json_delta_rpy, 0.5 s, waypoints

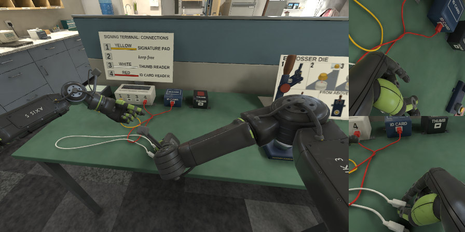R 447 105 15, 28 53 -80, 89 -46 1, 0, tips 16 36 125, 16 57 126, 6 43 74, -10 40 66, -21 39 59. L 524 182 127, -5 -99 -15, -55 -10 83, 16, tips 15 -26 124, 15 -69 126, 6 -44 74, -10 -40 66, -22 -39 59. Base. Head 5 39. Camera 107 10 457, 77 7 -63, 9 -100 0

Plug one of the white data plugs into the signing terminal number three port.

{"right": {"position": {"x": 7.0, "y": -6.1, "z": 40.1}, "rotation": {"roll": -1.5, "pitch": -2.8, "yaw": 4.7}, "thumb": {"thumb_x": 0.5, "thumb_y": 6.6, "thumb_z": -2.6}, "index": {"index_x": 0.9, "index_y": -6.4, "index_z": -2.4}, "middle": {"middle_x": 0.0, "middle_y": 0.1, "middle_z": -5.2}, "ring": {"ring_x": 0.0, "ring_y": -0.1, "ring_z": -5.2}, "little": {"little_x": 0.4, "little_y": 0.1, "little_z": -4.6}}, "left": {"position": {"x": -0.1, "y": -0.1, "z": 0.2}, "thumb": {"thumb_x": -0.3, "thumb_y": 0.8, "thumb_z": 0.0}, "index": {"index_x": -0.1, "index_y": 0.3, "index_z": -0.1}, "middle": {"middle_x": 0.0, "middle_y": 0.7, "middle_z": -0.5}, "ring": {"ring_x": -0.1, "ring_y": -0.1, "ring_z": -0.6}, "little": {"little_x": -0.2, "little_y": -0.2, "little_z": -0.5}}, "base": {"forward": 0.0, "left": -0.1, "turn_left": 0.0}, "head": {"pan": -0.1, "tilt": 0.0}}
